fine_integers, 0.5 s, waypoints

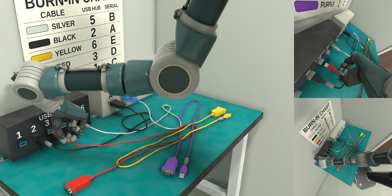R 444 -392 56, 12 -1 -99, -69 -72 -8, 9, tips 14 34 124, 24 58 125, 6 58 125, -10 43 56, -22 42 51. Base. Camera 260 335 486, -5 -92 -40, -100 5 0
44446,-39211,5584,-28749,11572,-1692,851,1438,3439,12390,2365,5759,12508,601,5820,12485,-1014,4339,5580,-2185,4175,5116,0,0,0

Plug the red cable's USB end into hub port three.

44800,-39599,5615,-27469,11158,-1865,0,1574,4941,11893,2220,4968,12219,534,5098,12206,-1027,4369,5554,-2113,4086,5198,-14,11,0
